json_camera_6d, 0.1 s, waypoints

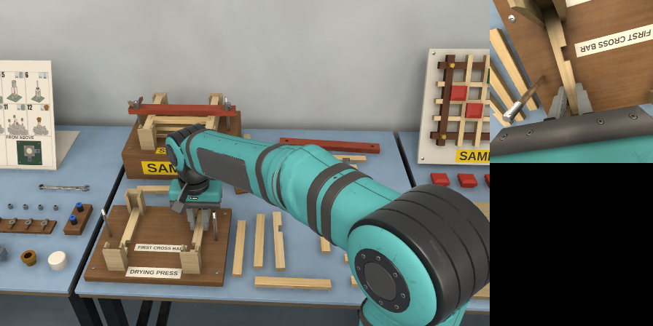R -106 144 1054, 2 78 62, -100 -3 6, 19. Camera 802, -2 -78 -63
{"arm": {"position": [-0.106, 0.144, 1.054], "rotation": [-0.066, 0.622, -0.781, -0.998, -0.027, 0.063], "gripper": 0.019}}

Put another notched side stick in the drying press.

{"arm": {"position": [-0.106, 0.144, 1.054], "rotation": [-0.058, 0.628, -0.776, -0.998, -0.023, 0.056], "gripper": 0.031}}
